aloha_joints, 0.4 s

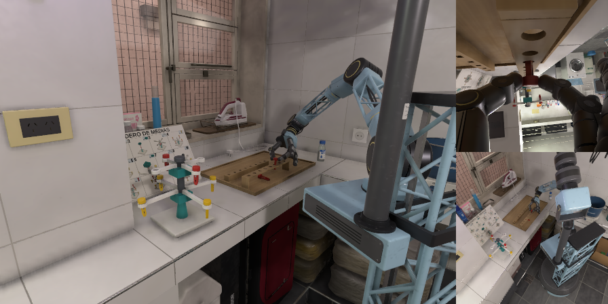R joints 34 57 34 83 14 85 145, 686 19 102, -47 70 -54, -87 -48 13, 19, tips 0 -24 176, 30 94 177, 0 18 178, -30 95 177. Torso joints 502. Base. Camera -460 728 503, 90 -34 -27, -35 -94 1
[0.591, 1.000, 0.591, 1.451, 0.248, 1.476, 2.527, 0.12, 0.000, -0.024, 0.176, 0.030, 0.094, 0.177, 0.000, 0.018, 0.178, -0.030, 0.095, 0.177, 0.502, 0.000, 0.000, 0.000]

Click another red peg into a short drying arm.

[0.585, 1.018, 0.580, 1.450, 0.244, 1.461, 2.516, 0.03, 0.000, -0.015, 0.173, 0.030, 0.093, 0.177, 0.000, 0.006, 0.173, -0.030, 0.094, 0.177, 0.502, 0.000, 0.000, 0.000]
